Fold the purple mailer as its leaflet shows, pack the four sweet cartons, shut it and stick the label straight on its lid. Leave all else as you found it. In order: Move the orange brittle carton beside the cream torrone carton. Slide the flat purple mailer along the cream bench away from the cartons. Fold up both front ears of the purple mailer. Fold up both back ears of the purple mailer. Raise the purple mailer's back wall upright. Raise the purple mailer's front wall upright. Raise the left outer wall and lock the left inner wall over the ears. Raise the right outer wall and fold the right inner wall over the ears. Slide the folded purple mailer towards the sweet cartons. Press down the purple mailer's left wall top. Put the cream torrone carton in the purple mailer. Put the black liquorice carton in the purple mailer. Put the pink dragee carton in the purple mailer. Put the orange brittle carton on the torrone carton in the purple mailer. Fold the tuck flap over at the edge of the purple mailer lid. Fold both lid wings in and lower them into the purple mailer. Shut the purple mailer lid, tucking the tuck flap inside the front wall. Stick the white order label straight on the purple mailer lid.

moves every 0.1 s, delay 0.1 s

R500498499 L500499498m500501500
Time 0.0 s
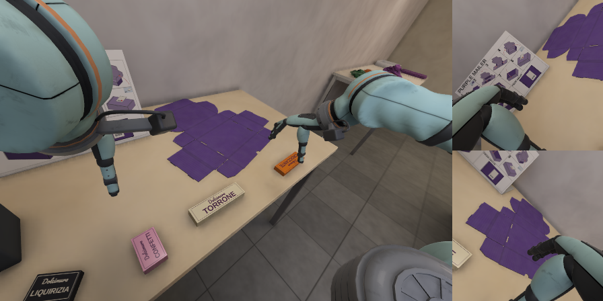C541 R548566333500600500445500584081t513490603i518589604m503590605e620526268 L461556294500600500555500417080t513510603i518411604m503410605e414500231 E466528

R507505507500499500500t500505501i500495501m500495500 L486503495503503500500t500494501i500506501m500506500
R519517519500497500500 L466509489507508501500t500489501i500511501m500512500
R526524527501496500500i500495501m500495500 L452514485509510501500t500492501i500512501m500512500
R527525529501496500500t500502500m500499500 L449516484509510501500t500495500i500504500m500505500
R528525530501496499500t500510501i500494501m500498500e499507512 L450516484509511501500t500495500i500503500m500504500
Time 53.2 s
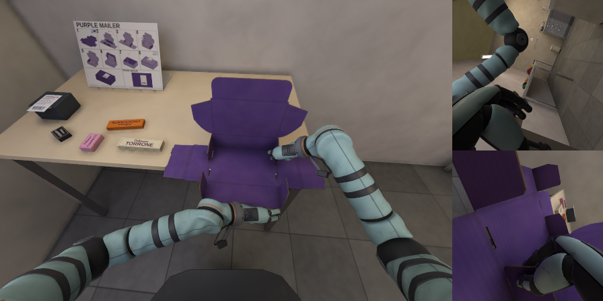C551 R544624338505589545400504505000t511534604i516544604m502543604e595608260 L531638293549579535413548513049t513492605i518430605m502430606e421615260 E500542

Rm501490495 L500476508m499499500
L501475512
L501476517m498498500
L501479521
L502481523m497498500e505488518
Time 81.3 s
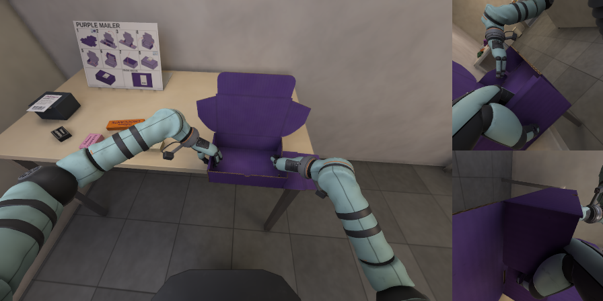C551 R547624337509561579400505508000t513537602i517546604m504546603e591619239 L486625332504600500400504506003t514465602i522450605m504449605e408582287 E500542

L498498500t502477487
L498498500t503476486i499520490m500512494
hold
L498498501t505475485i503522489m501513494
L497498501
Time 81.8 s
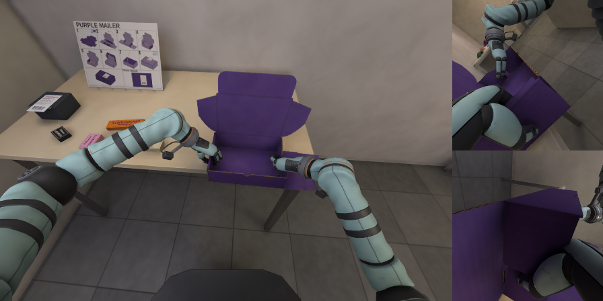C551 R547624337509561579400504508000t513537602i517546604m504546603e591619239 L485625332504600500400504506003t512465602i514449605m502449605e408582287 E500542

Lt505474484i501523488
L497498500
Lt504473484m502514493
hold
L496499501
hold
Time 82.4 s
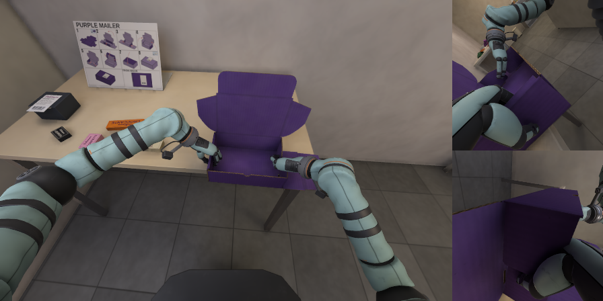C551 R547624337509561579400504508000t513537602i517546604m504546603e591619239 L485624332504600500400504506003t513464602i518449605m504448605e407581287 E500542

L496499500
hold
L496499501
L495499501
hold
hold
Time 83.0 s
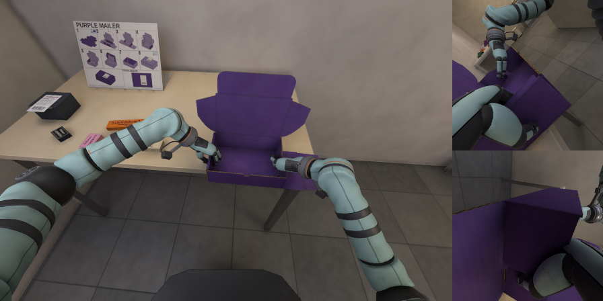C551 R547624337509561579400504508000t513537602i517546604m504546603e590619239 L484624332504600500400504506003t514464602i518449605m505448605e407581287 E500542

Lt503475485i498524488m499516492
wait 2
L497501502492499499500t503477487i498522490m500514493
L498503503485499497500t502482491i499519492m500512494
L499504503483499497500t501486493i498516493m500511495
L500504503482498497500t500487494i496514494
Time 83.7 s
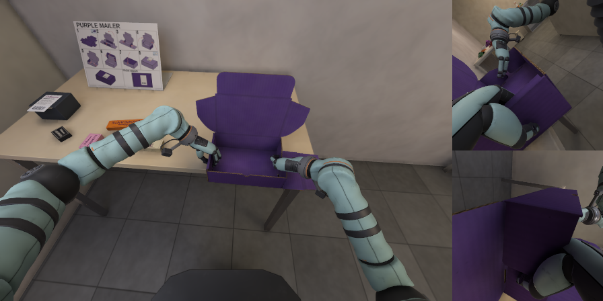C551 R547624337509561579400505508000t513537602i517546604m504546603e591619239 L485625332507599489400507505003t514464602i521449605m503448605e410582288 E500542

L500505502482499497500t500488495i495512495m501509496
L501507502483499497500t501489496i499511496m501508497
L501510502488499498500t501490496
L501513500494499500500t500490497i499509497m500506498
L501517500t500489495m500505499
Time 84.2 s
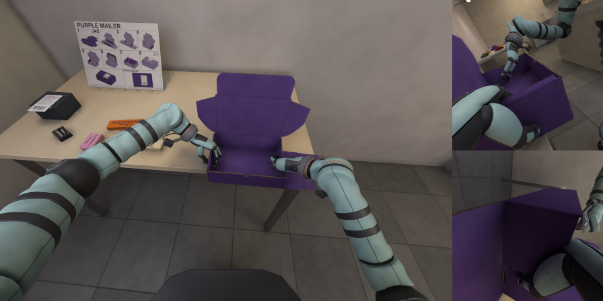C551 R547624337509561579400505508000t513537602i517546604m504546603e591619240 L486626333514591461401515500004t514466603i518450605m504450604e419582292 E500542

L500520500498500501500t500489496
L500519499
L500517499m500504499
R501501503500500500500 L501501503499500500500
hold
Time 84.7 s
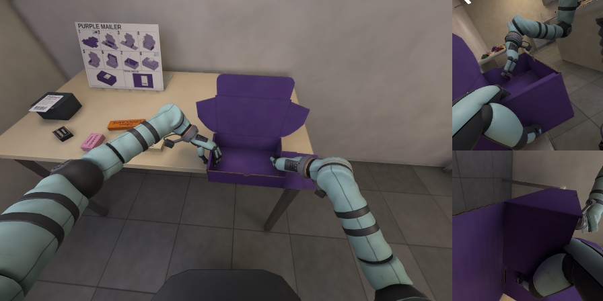C551 R547624338509561579400505508000t513536602i517546604m504546603e591619241 L486627335514592463401515500004t515468603i517451605m503450604e420583293 E500542

hold
hold
hold
hold
Rt502517491i499488494m500496498
Rt500502500i500499500m500499500
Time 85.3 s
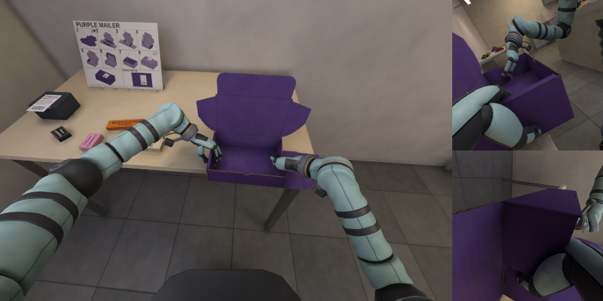C551 R547624337510562578400505508000t514536602i517546604m504546603e591619240 L486627334514592462401515500005t514468603i517451605m503450605e420582292 E500542

Rt500499500i500501500m500501500
Rt500499500i501501500m500501500
Rt500499500i500502500m500502500
Rt500498500i500502500m500503500
Rt500489501i500509500m500510501 Lt501489496i500508497
Rt500480501i501515501m500515502
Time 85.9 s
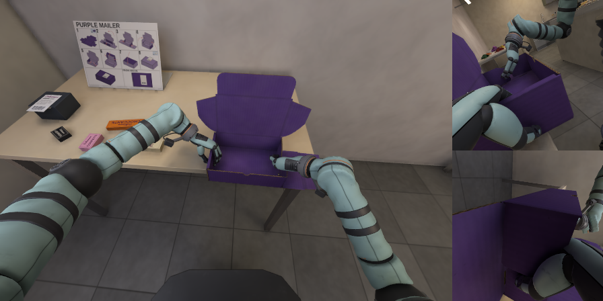C551 R547624337510562578400505508003t513533603i517549604m504548603e591619240 L486627334514592462401515500005t514468603i517451605m503450605e420582292 E500542

Rt500473501i501519501m499518502
Rt500482501i500515501m499515501
Rt500491500
hold
hold
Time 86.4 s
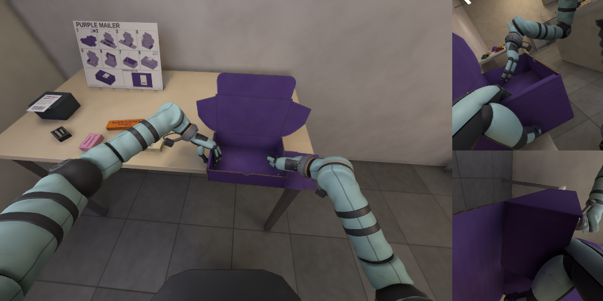C551 R547624337509562578400505508049t513508604i518570606m504569605e591619240 L486627334514592462401515500005t515468603i518451605m503450605e420582292 E500542

Lt501489496
R501495498498500503500
R502484496493499508500
R504476494491498512500
R507477492490497514500
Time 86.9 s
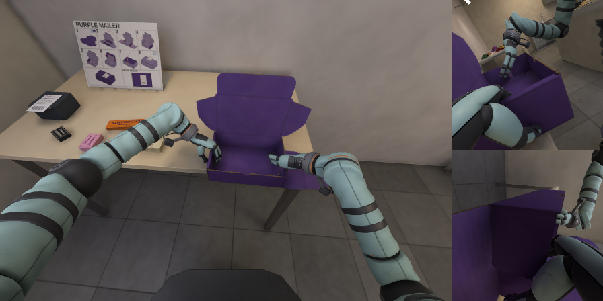C552 R547620336503568574400497507050t513508604i517570606m503571605e593617241 L486627334514592462401515500005t515468603i518451605m503450605e419582292 E500542

R510482491490497515500
R512486491491496516500e513491498
R513490489493497516500e509496492
R514495487494499516500e505500484
R516500485496501517500
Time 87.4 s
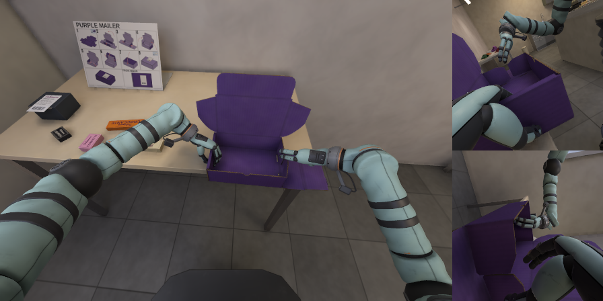C551 R552613331481576562404472504050t513508604i517571606m503571605e602612241 L486627334514592462401515500005t515468603i518451605m503450605e419582291 E500542

R517504484498503517500
R517506483498505517500
R516506483498505518500
R516507483498505518500
R516507483498505517500
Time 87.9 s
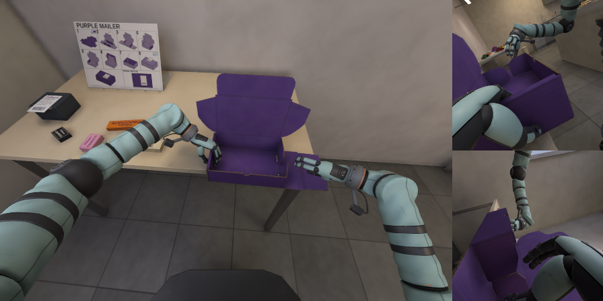C551 R561615321458568560421440513050t513508604i517571606m503571605e600615226 L486627334514592462401515500005t515468603i518451605m503450605e420582292 E500542

R515509481499506516500
R513514479500508516500
R512517478501510516500
R512519477501511514500
R511521477501511514500
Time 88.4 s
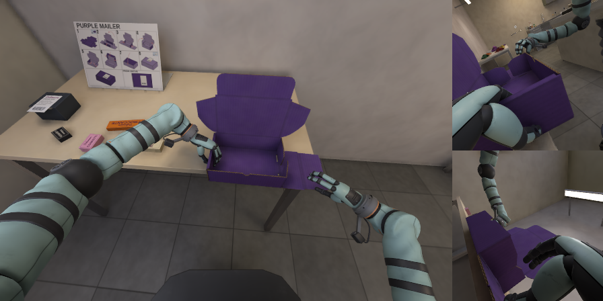C551 R569622310448553567446419523050t513508604i517571606m503571605e589620210 L486627334514592462401515500005t515468603i518451605m503450605e420582292 E500542

R511521477502511514500 Lt502489496
R509522480503511513500
R507524485503512512500
R506527491504513511500
R504530497505514510500
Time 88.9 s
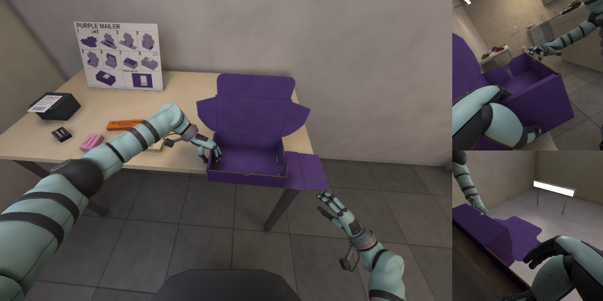C551 R575635300453537580475407528050t513508604i517571606m503571605e571622200 L486627334514592462401515500005t515468603i518451605m503450605e420582292 E500542

R503529504505513508500
R503524511504511506500
R503516520503508504500e497506523
R504507529
R504498530
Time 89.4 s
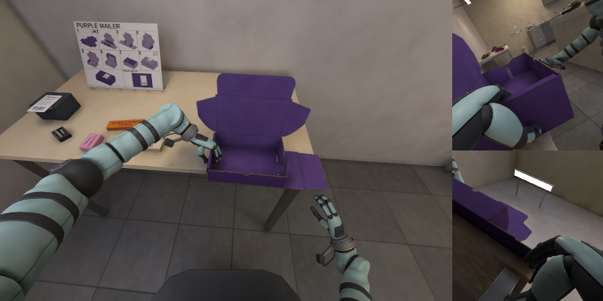C551 R577647307466524591492403523050t513508604i517570606m503571605e561625209 L486627334514592462401515500005t515468603i518451605m503450605e420582292 E500542

R503488521499500499500
R501481511498499499500
R501475503497496499500
R500469500497494498500
R497464500496492498500
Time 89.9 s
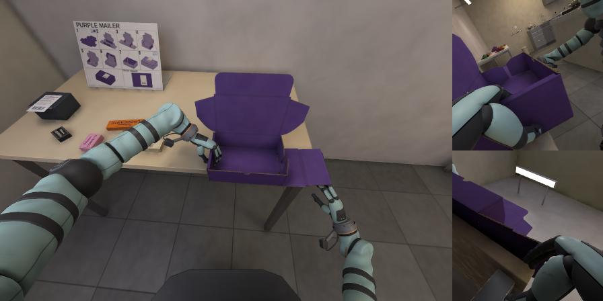C551 R579639315463528589489404526050t513508604i517571606m503570605e565626213 L486627334514592462401516500005t515467603i518451605m503450605e420582292 E500542

R495463499494490497500
R493466500492488495500
R491471500491486494500
R490474501491486494500
R490476503492486493500e545484507
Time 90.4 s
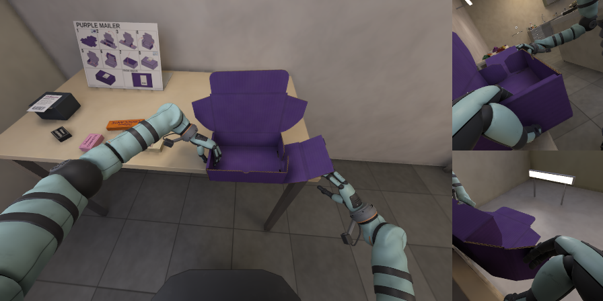C551 R574622315448544574474410535050t513508604i517570606m503570605e580623208 L486627334515591462401516500005t515467603i518450605m503449605e419582292 E500542

R489479505493485493500
R488482507494484494500i501501499
R488483509495483494500
R488484510495483494500i501502499
R487485510495483494500
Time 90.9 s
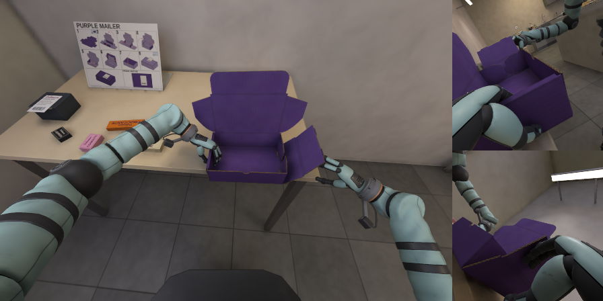C551 R568613318436559550452419535049t513508604i518569605m503570605e602614217 L486627334515591462401516500005t515467603i518450605m503450605e419582292 E500542

R486487510497483494500i500503500
R485490510498483495500i500504500
R488493508499486497500
R494495504499493498500
Ri500503501
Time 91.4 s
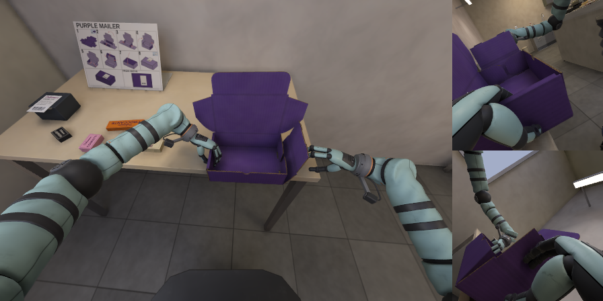C551 R561608322430567527437425523050t513508604i518570605m503571605e611606235 L486627334515591462401516500005t515467603i518450605m503450605e419582291 E500542

R499498499500500500500
hold
hold
hold
R492496505500492498500
R485494509499485497500
